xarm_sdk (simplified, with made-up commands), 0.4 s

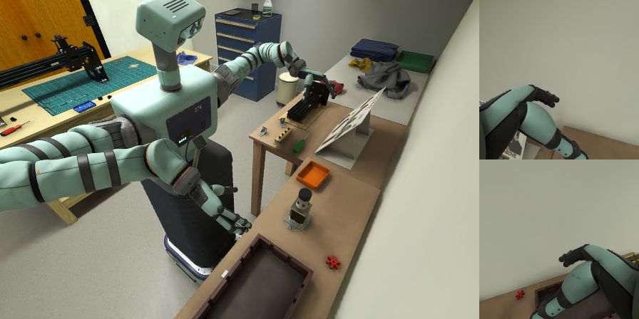R 429 -164 1155, 45 65 -62, 81 -59 -3, 81, tips 13 -10 103, 18 89 104, 3 90 105. L 386 331 1196, 55 -51 -66, -76 -63 -14, 81, tips 13 10 103, 18 -89 104, 3 -89 105. Base. Camera 609 -384 1577, -45 56 -69, 79 62 -1
right.set_servo_cartesian([429.0, -163.8, 1154.9, -177.1, -51.8, 51.7])
right.set_gripper_position(850)
right.move_thumb(12.6, -10.3, 103.3)
right.move_index(17.8, 89.0, 104.3)
right.move_middle(3.4, 89.6, 105.3)
left.set_servo_cartesian([386.4, 330.6, 1196.2, -168.0, -47.3, -59.3])
left.set_gripper_position(850)
left.move_thumb(12.7, 10.3, 103.3)
left.move_index(17.8, -89.0, 104.3)
left.move_middle(3.4, -89.5, 105.3)
base.move(0.0, 0.0, 0.0)

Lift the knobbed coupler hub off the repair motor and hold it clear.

right.set_servo_cartesian([430.2, -163.6, 1154.2, -177.0, -51.8, 51.6])
left.set_servo_cartesian([387.6, 330.8, 1195.5, -168.2, -47.3, -59.2])
left.set_gripper_position(700)
left.move_index(13.7, -89.0, 104.3)
left.move_middle(4.4, -41.5, 82.3)
base.move(-0.1, -0.1, 0.0)
